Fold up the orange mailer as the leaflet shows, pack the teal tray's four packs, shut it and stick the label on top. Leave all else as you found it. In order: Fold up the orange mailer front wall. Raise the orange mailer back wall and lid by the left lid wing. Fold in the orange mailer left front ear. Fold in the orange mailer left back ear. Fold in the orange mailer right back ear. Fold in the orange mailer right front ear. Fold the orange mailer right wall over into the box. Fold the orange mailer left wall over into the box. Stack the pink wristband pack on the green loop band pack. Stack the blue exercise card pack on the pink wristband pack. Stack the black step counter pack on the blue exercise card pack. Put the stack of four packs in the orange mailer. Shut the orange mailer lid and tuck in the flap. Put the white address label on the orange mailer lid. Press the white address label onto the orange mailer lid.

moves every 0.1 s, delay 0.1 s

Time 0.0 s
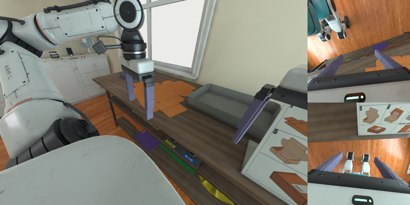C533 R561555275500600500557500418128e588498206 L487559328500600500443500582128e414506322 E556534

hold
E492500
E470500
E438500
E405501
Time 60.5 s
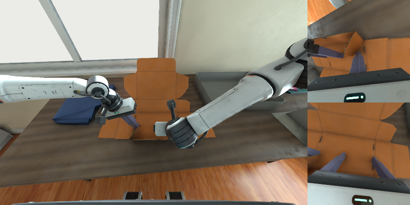C547 R518618318500583556600500501108e581525300 L479615315535594500406535500000e390533283 E500547

L453478516505499509500e484485481
L452481527501500509500e490489487
L456486537500500508500
L463492542500499507500
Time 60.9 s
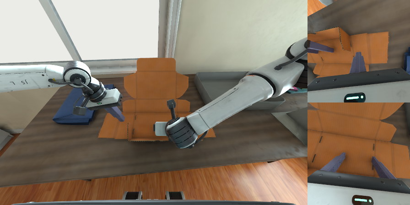C547 R518618318500583556600500501108e581524300 L460605321523597508403523501000e383527276 E500547

L473500549500499505500
L480508555501500503500
L484512557502500503500
L487512555e526505523
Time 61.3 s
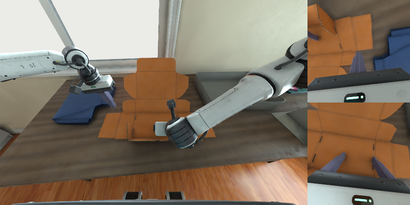C547 R518618318500583556600500501108e581524300 L447604341517598508401517501000e388527280 E500547

L491510543502500502500
L494507528
L497505515
hold
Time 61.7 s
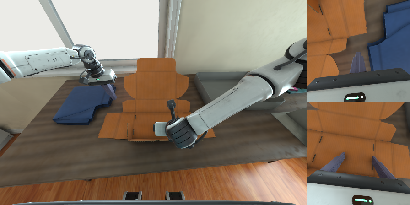C547 R518618318500583556600500501108e581525300 L443608358514599509401514501000e397530288 E500547

hold
hold
L517518499500499498500
L533531495499499497500
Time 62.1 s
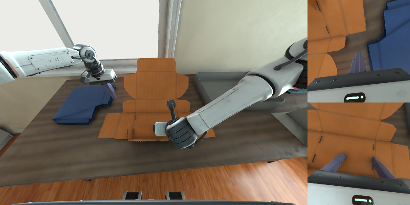C547 R518618318500583556600500501108e581525300 L443608360514598510401514501000e397530289 E500547

L536527493
L530512493499500501500
L520501486495500502500
L511495479490500501500
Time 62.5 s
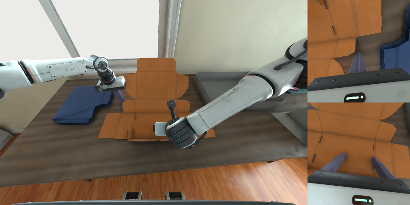C547 R518618318500583556600500501108e581525300 L456617357516598509401516500000e403534292 E500547

L509491476487500499500
L511490473486500496500
L512489473491500495500
L514489472496500495500e486491491
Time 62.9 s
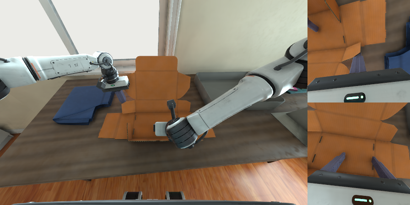C547 R518618318500583556600500501108e581525300 L461613346517598493401517497000e404533293 E500547

L520491474499499494500
L526494478499499492500
L532499486499500490500
L535503495499500490500
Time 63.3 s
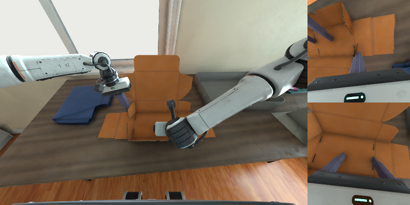C547 R518618318500583556600500501108e581525300 L469609335526596491403526496000e399531290 E500547

L534508505499499492500
L531511512499499495500
L523514517500500497500
L515514517
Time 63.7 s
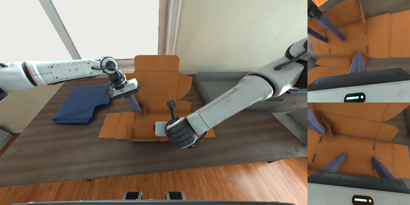C547 R519618318500583556600500501108e581525300 L483611336537593491407536495000e404535293 E500547

L508510512
L501503505
L491494494
L482486485
